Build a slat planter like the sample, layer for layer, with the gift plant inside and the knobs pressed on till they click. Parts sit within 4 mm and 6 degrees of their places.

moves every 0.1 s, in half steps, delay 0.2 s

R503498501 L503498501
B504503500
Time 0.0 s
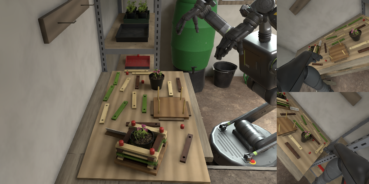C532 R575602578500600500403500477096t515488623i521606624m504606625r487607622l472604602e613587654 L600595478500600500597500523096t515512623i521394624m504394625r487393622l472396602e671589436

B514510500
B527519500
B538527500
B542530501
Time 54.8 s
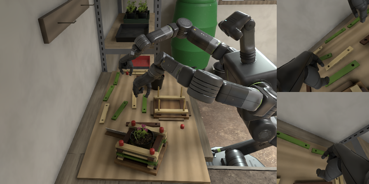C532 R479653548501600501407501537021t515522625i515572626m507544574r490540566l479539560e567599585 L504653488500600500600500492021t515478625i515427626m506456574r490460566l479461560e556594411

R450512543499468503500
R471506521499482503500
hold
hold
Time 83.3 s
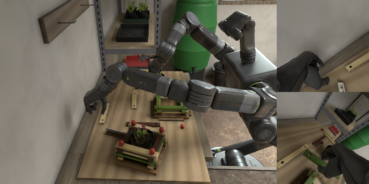C532 R521639501499600500476500597007t515533624i515565626m507545563r490543556l478542551e566580544 L455641438500600500600500495021t515478624i515428625m507457574r490460566l479461559e553604409

R570478482499536496500
R541488490499520498500
hold
hold
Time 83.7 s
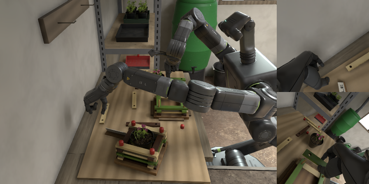C532 R538634496499600500505500600007t515533624i515565626m507545563r490543556l478542551e571574540 L455641438500600500600500495021t515478624i515428625m507457574r490460566l479461559e553604409

hold
hold
hold
R502522499499498498500
R499544498499496496500
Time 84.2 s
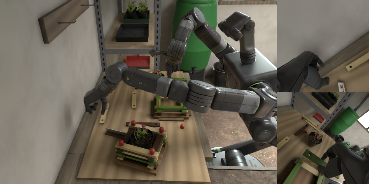C532 R538634496500600500506500600007t515533624i515565626m507545563r490543556l478542551e571574539 L455641438500600500600500495021t515478624i515428625m507457574r490460566l479461559e553604409

R500544500
R501530502
R503520503
R503514503
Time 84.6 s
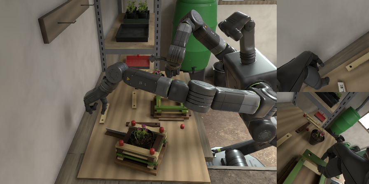C532 R538641495502600500504500600007t515533624i515565626m507545563r490543556l478542551e568577539 L455641438500600500600500495021t515478624i515428625m507457574r490460566l479461559e553604409

R503508501
hold
hold
hold
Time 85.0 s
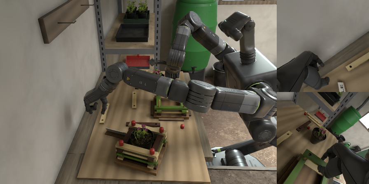C532 R538645496501600500504500600007t515533624i515565626m507545563r490543556l478542551e567578539 L455641438500600500600500495021t515478624i515428625m507457574r490460566l479461559e553604409

R503524503
R503550501
R501554502
R501542502e475534502
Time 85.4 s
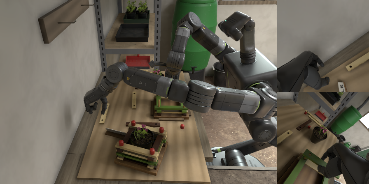C532 R538647496501600500504500600007t515533624i515565626m507545563r490543556l478542551e567579539 L455641438500600500600500495021t515478624i515428625m507457574r490460566l479461559e553604409

R503522501e480528505
R503506503
hold
hold
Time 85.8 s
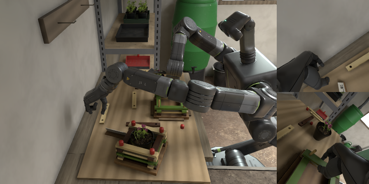C532 R538657495501600500504500600007t515533624i515565626m507545563r490543556l478542551e562585539 L455641438500600500600500495021t515478624i515428625m507457574r490460566l479461559e553604409

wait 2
R501500502
hold
R501500502
hold
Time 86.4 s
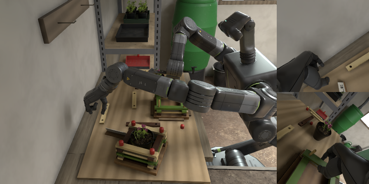C532 R538656496501600500504500600007t515533624i515565626m507545563r490543556l478542551e562585539 L455641438500600500600500495021t515478624i515428625m507457574r490460566l479461559e553604409

hold
R501498502t500508498i501491498 L505510532e497498516
Rt501500500i500499500 L506524564
Rt500499500i500501500 L506532589498502501500
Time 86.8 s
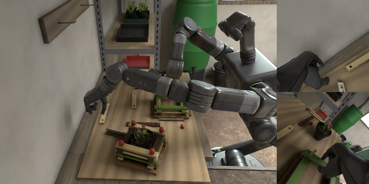C532 R538657496501600500504500600007t515533624i515564626m507545563r490543556l478542551e562585539 L455641438500600500600500495021t515478624i515428625m507457574r490460566l479461559e553604409

Rt500499500i500502500 L506540600
Rt500499500i500502500 L507540604
R503496501t500498500i500502500 L508540601e486516569
Rt500491500i500506500m500499504r500498504l500499501 L507534591
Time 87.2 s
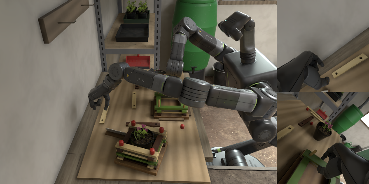C532 R538657496501600500504500600010t515531624i515567626m507545563r490543556l478542551e562585539 L455649457500600500600500494021t515478624i515428625m507457574r490460566l479461559e550605417

R503490501i500504500m500498507r500499503l500498505 L506526572
R502466506m500498507r500498507l500499504e512482504 L506516540
R500438513m500500506e529458505 L502502512
R496422536m500500502r500500504l501500502e534454524
